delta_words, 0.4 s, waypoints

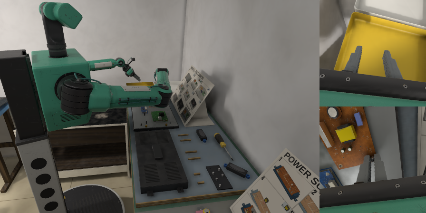R 26 626 1318, 0 100 0, 100 0 9, 8. L -164 588 1693, 69 71 17, 24 0 -97, 42. Base. Camera 684, 1 45 89, 100 -3 0

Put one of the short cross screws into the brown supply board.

R right 2 down 2 near 5 tipaway 0 close 8 L right 0 B500500500
